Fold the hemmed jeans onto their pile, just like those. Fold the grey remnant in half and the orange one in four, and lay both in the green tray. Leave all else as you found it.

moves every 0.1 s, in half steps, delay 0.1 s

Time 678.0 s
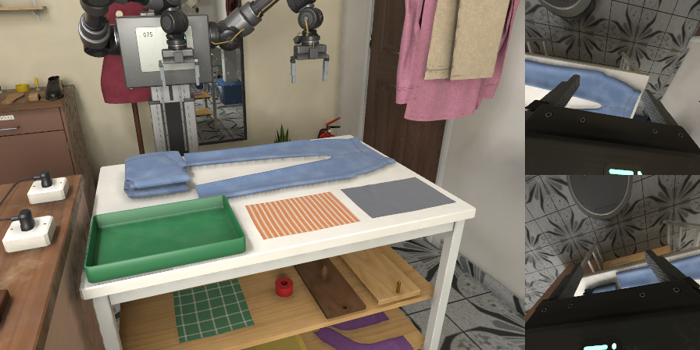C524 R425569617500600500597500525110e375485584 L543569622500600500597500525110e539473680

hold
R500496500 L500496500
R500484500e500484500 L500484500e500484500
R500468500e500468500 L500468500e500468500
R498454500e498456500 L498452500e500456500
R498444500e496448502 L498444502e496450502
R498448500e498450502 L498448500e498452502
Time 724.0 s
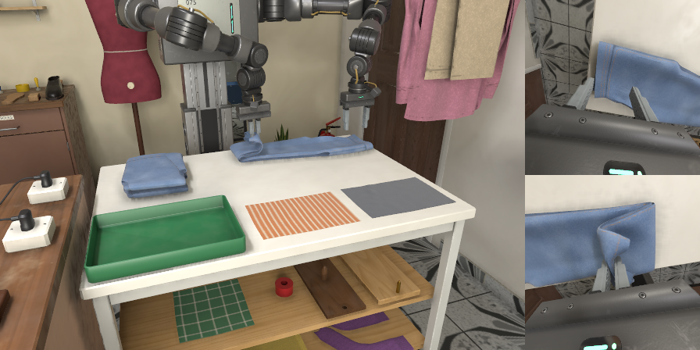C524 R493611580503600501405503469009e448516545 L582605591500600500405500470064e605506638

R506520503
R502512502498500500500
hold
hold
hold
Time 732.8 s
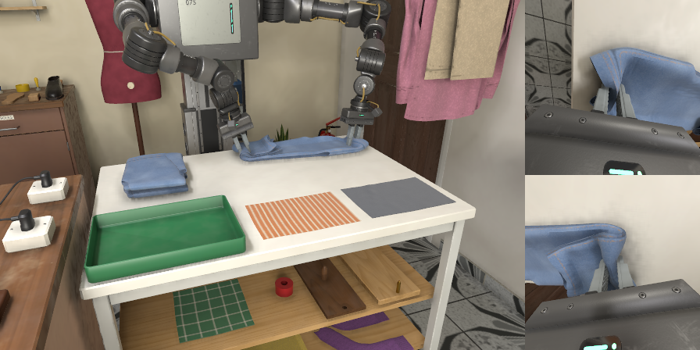C524 R484620573528596509409530471016e420528532 L580621592485599495406485470014e605515641

R502506500500500500500
L500502500
hold
R500508500500500502492 L500502500500500500494
R500508500500500502492 L500502500500500500494
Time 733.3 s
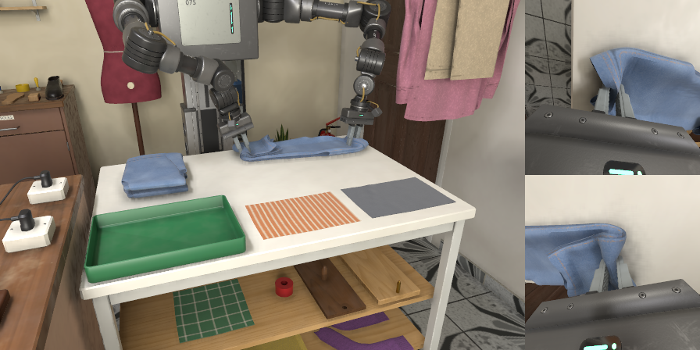C524 R484620573528596509409530471015e421528532 L580621592485599495406484470012e605515641

L500502500500500500494
hold
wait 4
R502502500 L500496498
R502496502 L498488498
R502488502 L494480499
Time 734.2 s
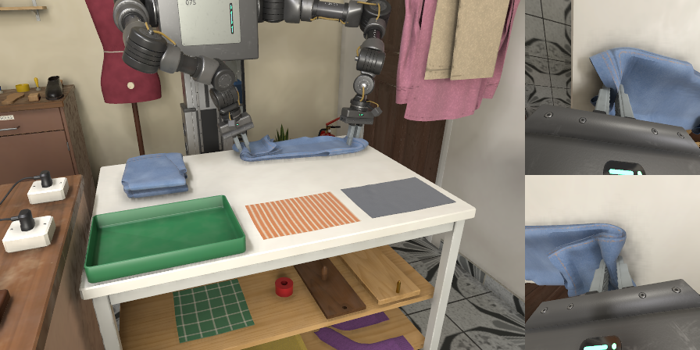C524 R484619573528596509409529471015e421527532 L580620592485599495406484470010e605515641

R502482502 L492472497500500498500
R504476502 L490466497
R504472502 L490462497502500498500
R502468502 L490458497
R502466502 L488454497e502472498
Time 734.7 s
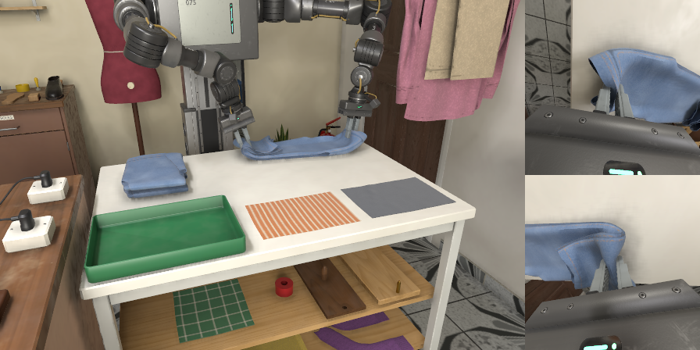C524 R485614574527596509409529471015e422524531 L577613591486599495406486470010e605511642

R502464500 L488450497502500498500e502470496
R500464500 L488448497502500496500
R498464500 L485448496502500496500
R500462500498500502500 L485446496502500496500
R498462500 L485446496502500496500
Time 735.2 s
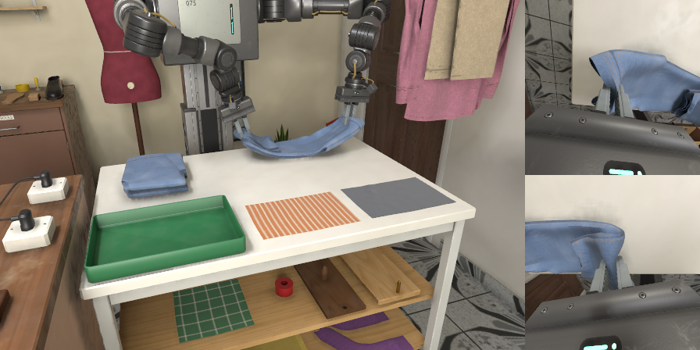C524 R485605574528596509409529471015e423517530 L574600590489599496405488470010e606505642

R498462500 L488444497502500496500
R498464500500500502500 L488444497502500496500
R498466498 L486446498502500496500
R498468500500500502500e506464501 L485450496502500496500
R498468500 L489452495502500496500e494464485
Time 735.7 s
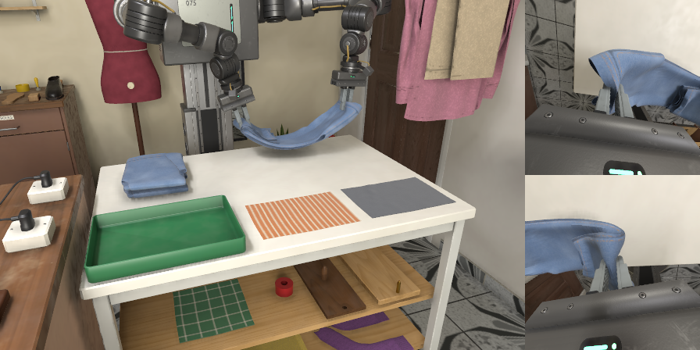C524 R485596574526596508408527471015e424509530 L571586589492600497405492470010e605499641

R500472500 L490456497e492458487
R500476500500500502500 L490462499502500498500e490460485
R498480500 L492466499502500498500e493466489
R498484500 L494474499502500498500e493472489
L498486500
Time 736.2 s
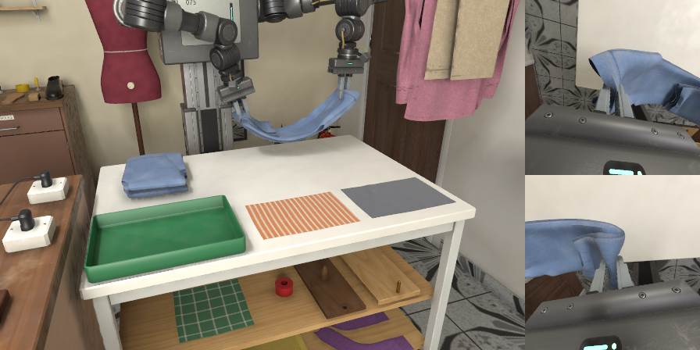C524 R485590574525597508408526471015e425502530 L569576589495600498405494469010e604490638

R500496500
L500498500
hold
hold
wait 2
L500498500
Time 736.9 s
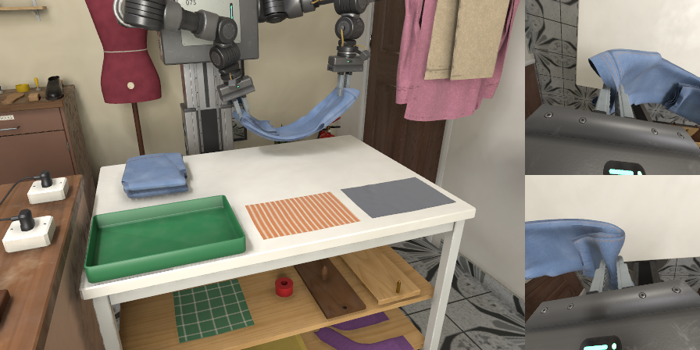C524 R485589574525597508408526471015e425502530 L568575589495600498405494469010e603488638

hold
L498498500
L498498500
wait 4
B500500496
B500500486
R498498500 B500500472
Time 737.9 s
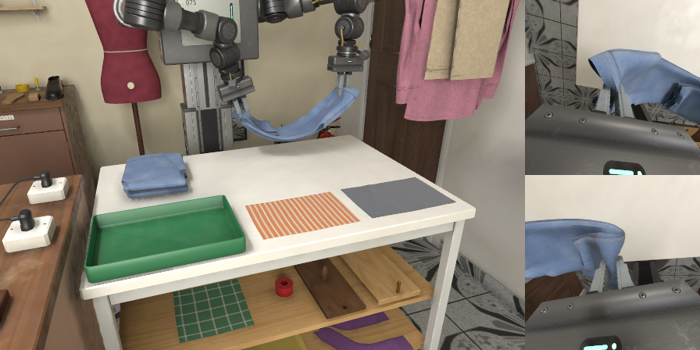C524 R485589573525597508408526471015e425502530 L568575588495600498405494470010e603488637

R496498498 L498498496 B500500459
B500500448
L496498496500502498500 B500500439
B500500431
B500500427
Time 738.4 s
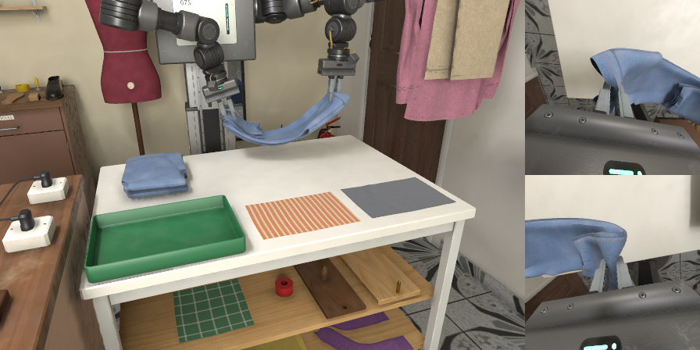C524 R471589568526597504404526486015e405501535 L556575569495600499401494486009e598488612

L498498500 B500500424
R496500500500500500493 B500500425
R496500500500500500493 B500500426
R498498502500500500493 B500500430
R500498502 B500500438
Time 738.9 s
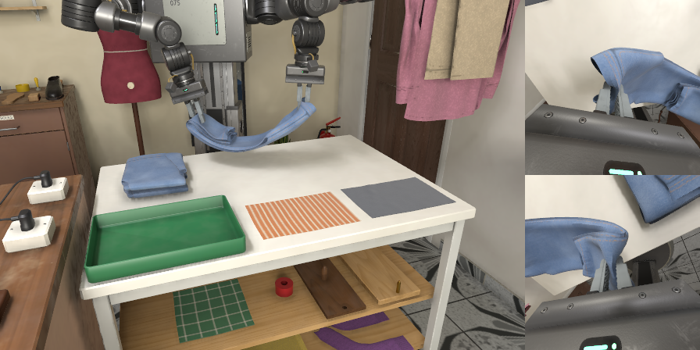C524 R446589564526597497404526513013e373502551 L527575541495600501401495514009e580488570

L502498502 B500500447
L504498502500500500500 B500500458
B500500470
L504500502 B500500482
R502498500
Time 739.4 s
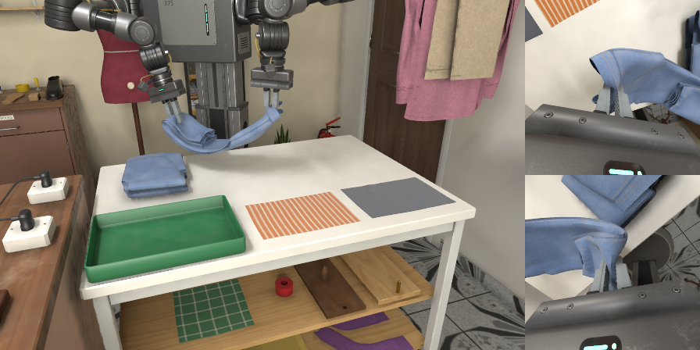C524 R429589565525596492408526530013e355502566 L505575528495600502405495532009e562488547

R504498500 L504500504
hold
hold
L498498500
hold
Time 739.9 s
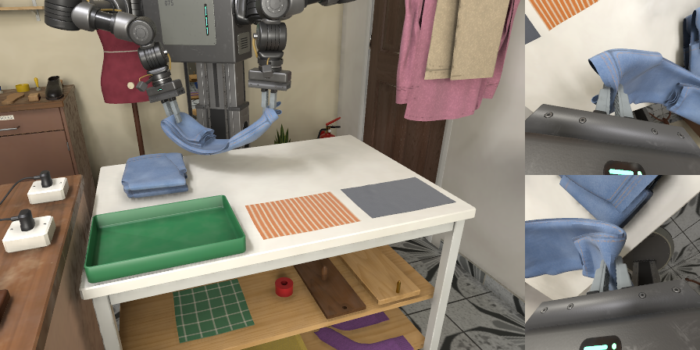C524 R429589565525597492409526531013e354502567 L504575528495600502406495533009e562488546

hold
hold
R500500498500504500500 L495498491500504500500
R498500496500506500500 L486496479498506498500
R495500494500510500500 L479494470498508498500
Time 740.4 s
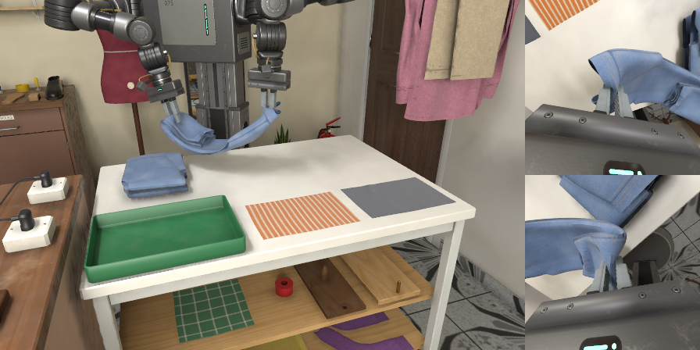C524 R429589565525596492409526532013e354502567 L504575527495600502406495534009e561488546

R495500493500510500500 L474492467498510496500
R495500491500512500500 L472490463498512496500
R495500491500514500500 L469490459496514496500
R495500489500516500500 L467490455496516498500
R495500489500516500500 L463490454496516496500
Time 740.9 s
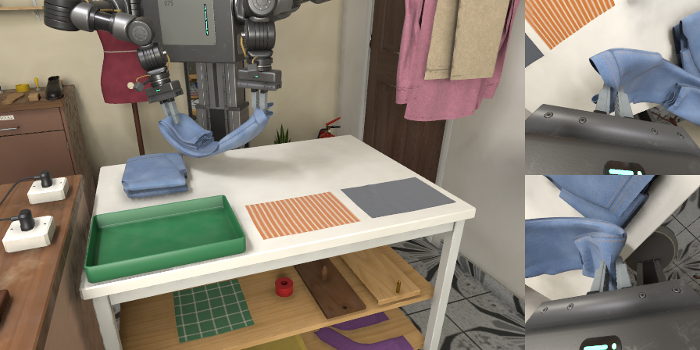C524 R428589563524597490412526541013e354502567 L497573519497600500409498542009e552485540

R494500487500518500500 L458490452496518496500
R492500487500520500500 L454488449496518496500e441482473
R492502487500520500500 L450488449496520496500e435480473
R492500487500520500500 L448486450496520496500
R492500485500520500500 L446486450493520495500
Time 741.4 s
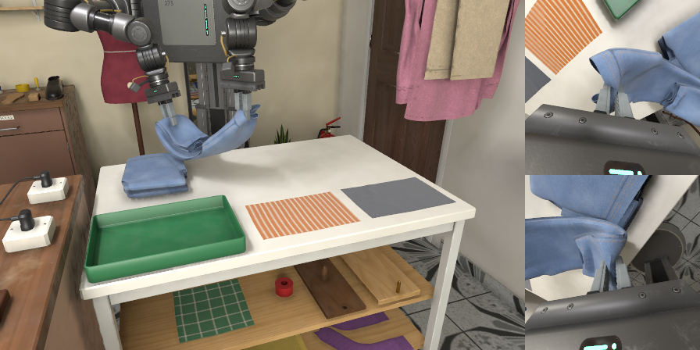C524 R426590560522597486420526554013e354502567 L486571506500600497417501556009e538482533

R494500485500520500500 L444486450493520495500
R494502485500522500500 L440486450493522495500
R492502485500522500500 L438486453496522496500
R492500485500522500500 L437486457496522496500
R492500485498522500500 L437486459494522497500
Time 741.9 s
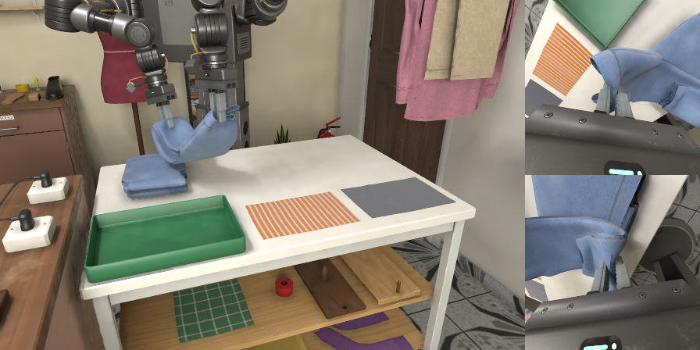C524 R425590556519597482431526568013e354503567 L471568494503600493429507570009e519479528

R494500485498522502500 L435486461493522495500
R492502485500522502500 L437486463493522495500
R494500485500522500500 L438486465494522497500
R492500485500522500500 L438488467494522497500
R494500485500522500500 L437488473496520496500
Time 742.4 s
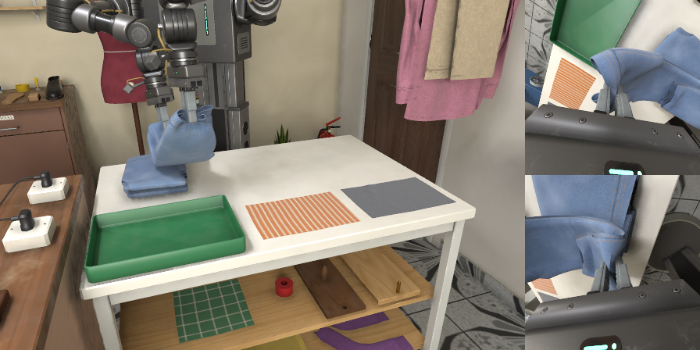C524 R423591552515597479445526579013e356503566 L455565484504599488444512582009e500478526

R494500485500522500500 L439488477495520494500
R494500487500520500500 L441486479494520497500
R492500487498518500500 L444488482494518497500
R494500487498518500500 L448488484496518496500
R495500489500518500500 L450488486496518496500
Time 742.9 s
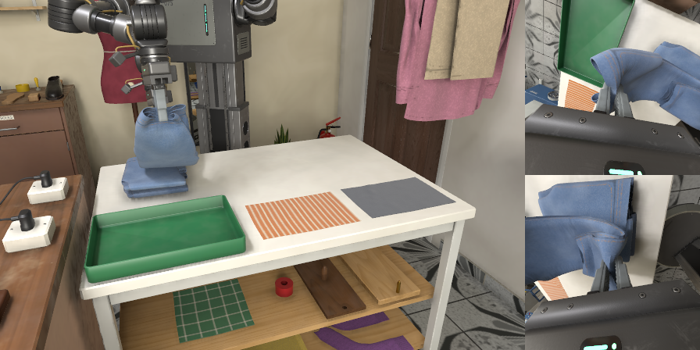C524 R421591548511597477460526588012e357503566 L440562478505598483459517590009e482478528

R495500489500516500500e508494497 L454488487496516496500
R495500491500514500500 L458490489496514496500
R497500490500512500500 L463492492496512498500
R497500492500512500500 L467492494496512498500
R497500494500510500500 L473492495496510498500
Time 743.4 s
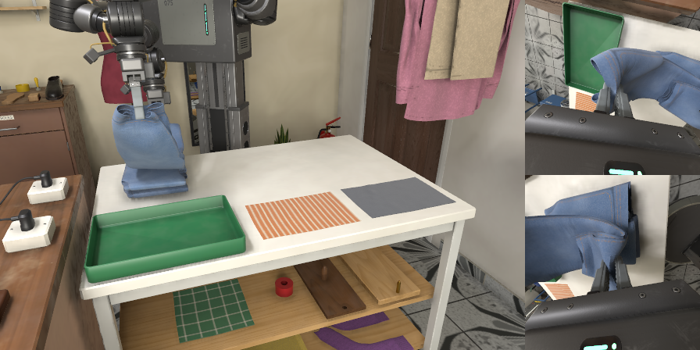C524 R420591545507597476472525593012e359503566 L428560475505598480472521594009e468479532

R498500496500508500500 L477494495498508498500
R500500498500506500500 L488496497
L494498501
R500498500
hold
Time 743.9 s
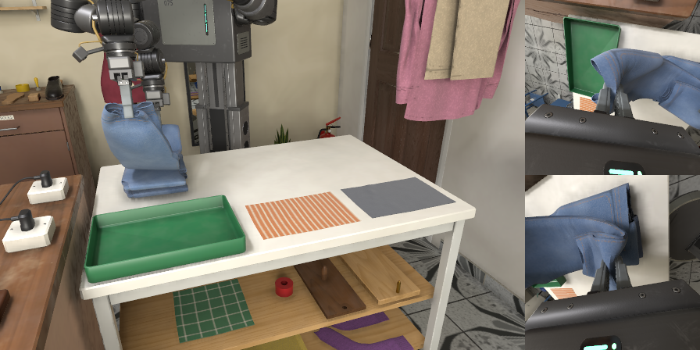C524 R419592543506597475478525594012e360503565 L424559474505597478477522595009e462481534

hold
hold
hold
L500498500
R500498502
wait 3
R500506502 L500498500
R500512502498500498500 L502496500
